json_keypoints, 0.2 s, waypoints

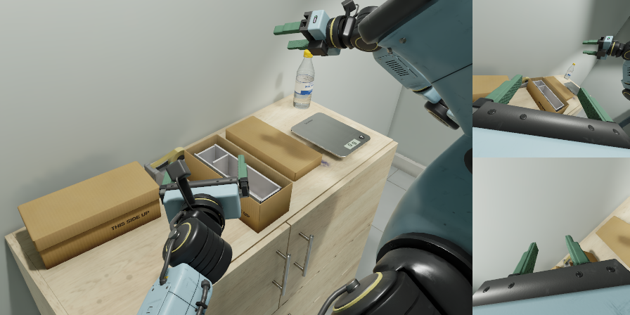R 578 -248 410, 93 15 -33, -13 -71 -70, 55. L 410 145 328, 72 -69 -11, -67 -73 15, 110. Camera -23 504 782, 56 -56 -61, -69 -72 2
{"right": {"points": [466.5, -266.1, 449.4, 583.4, -221.8, 436.1, 573.5, -274.8, 384.0]}, "left": {"points": [323.7, 227.9, 341.5, 366.1, 98.2, 338.1, 453.6, 192.5, 318.9]}}

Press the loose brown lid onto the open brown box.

{"right": {"points": [485.7, -270.9, 427.5, 605.0, -237.5, 406.5, 584.9, -284.4, 351.5]}, "left": {"points": [323.7, 227.8, 341.4, 366.1, 98.2, 338.0, 453.6, 192.4, 318.9]}}
